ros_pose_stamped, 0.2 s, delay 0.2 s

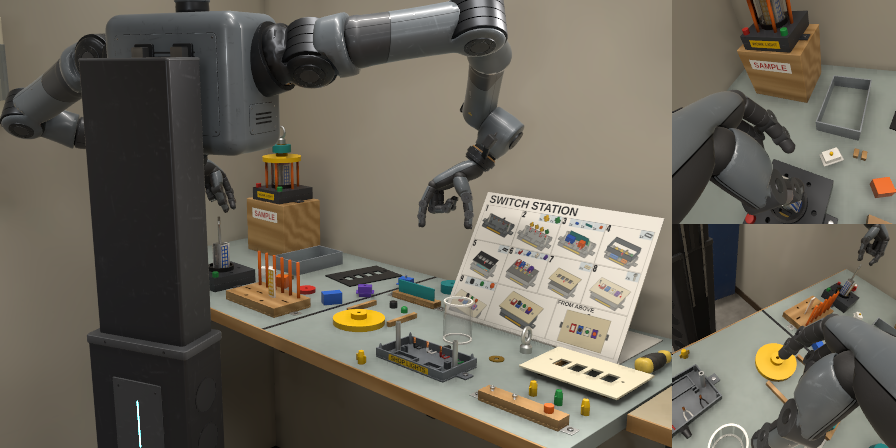R 353 -393 243, -32 -5 -95, 0 100 -5, 53, tips 17 -1 124, 28 94 125, 6 44 75, -13 40 66. L 482 222 208, 4 -38 -93, -93 -35 10, 15, tips 16 -25 123, 25 -68 125, 6 -44 75, -13 -40 67. Base. Camera -1152 -834 581, 89 41 -21, 42 -91 -1
right_pose: {position: {x: 0.3532, y: -0.3935, z: 0.2427}, orientation: {x: -0.005, y: -0.987, z: 0.027, w: 0.160}}
right_gripper: {position: 0.0535}
right_thumb: {thumb_x: 0.0169, thumb_y: -0.0011, thumb_z: 0.1237}
right_index: {index_x: 0.0279, index_y: 0.0938, index_z: 0.1252}
right_middle: {middle_x: 0.0056, middle_y: 0.0439, middle_z: 0.0750}
right_ring: {ring_x: -0.0131, ring_y: 0.0403, ring_z: 0.0664}
left_pose: {position: {x: 0.4816, y: 0.2216, z: 0.2080}, orientation: {x: 0.811, y: -0.553, z: 0.126, w: 0.146}}
left_gripper: {position: 0.0147}
left_thumb: {thumb_x: 0.0164, thumb_y: -0.0248, thumb_z: 0.1235}
left_index: {index_x: 0.0255, index_y: -0.0683, index_z: 0.1249}
left_middle: {middle_x: 0.0056, middle_y: -0.0437, middle_z: 0.0748}
left_ring: {ring_x: -0.0131, ring_y: -0.0402, ring_z: 0.0666}
base: {forward: 0.0000, left: 0.0000, turn_left: 0.000}

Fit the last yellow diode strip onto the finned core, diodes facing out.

right_pose: {position: {x: 0.3529, y: -0.3938, z: 0.2428}, orientation: {x: -0.005, y: -0.987, z: 0.026, w: 0.159}}
right_thumb: {thumb_x: 0.0170, thumb_y: -0.0013, thumb_z: 0.1237}
right_index: {index_x: 0.0277, index_y: 0.0941, index_z: 0.1252}
right_middle: {middle_x: 0.0056, middle_y: 0.0440, middle_z: 0.0750}
right_ring: {ring_x: -0.0132, ring_y: 0.0403, ring_z: 0.0665}
left_pose: {position: {x: 0.4650, y: 0.1565, z: 0.2045}, orientation: {x: 0.882, y: -0.425, z: 0.150, w: 0.134}}
left_gripper: {position: 0.0149}
left_thumb: {thumb_x: 0.0165, thumb_y: -0.0249, thumb_z: 0.1235}
left_index: {index_x: 0.0254, index_y: -0.0684, index_z: 0.1248}
left_middle: {middle_x: 0.0056, middle_y: -0.0434, middle_z: 0.0746}
left_ring: {ring_x: -0.0133, ring_y: -0.0404, ring_z: 0.0661}
